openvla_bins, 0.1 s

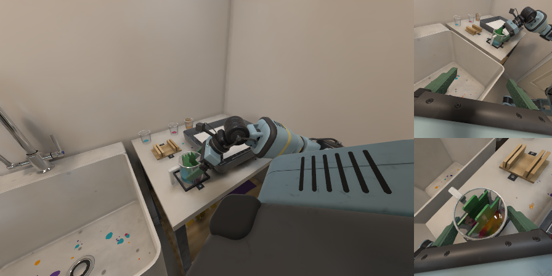R -52 103 508, -68 61 42, 6 -52 85, 101. L -308 203 129, 34 1 94, 92 19 -34, 110. Base. Head -58 32. Camera 405, 0 -85 -52

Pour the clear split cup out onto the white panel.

126 130 129 128 128 128 233 128 128 128 128 128 128 255 128 128 128 128 128
